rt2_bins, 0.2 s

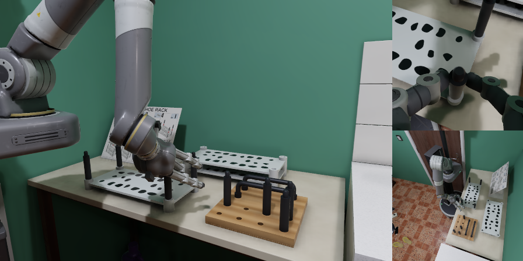R 361 -183 124, 63 44 -64, 59 -81 2, 16, tips 0 -21 175, 30 95 176, 0 19 177, -30 105 172. Camera -94 -797 410, 67 71 -20, 72 -69 -2

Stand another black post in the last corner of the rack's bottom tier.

0 128 128 125 128 128 128 250 128 118 132 128 128 128 128 144 135 128 126 130
